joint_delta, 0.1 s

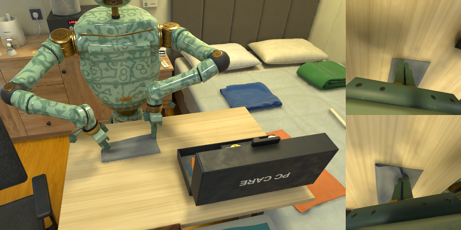R joints 77 41 -88 107 -119 84 -79, 424 -108 29, -15 30 -94, -88 -47 0, 2. L joints 97 33 -114 124 -139 78 -11, 397 101 34, 15 -9 -98, 99 5 15, 2. Torso joints 272. Base. Camera 1301 -11 811, -79 17 -59, 21 98 0

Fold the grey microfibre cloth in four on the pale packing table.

R488507501504502486495503 L489495489511465504525498 B500500500
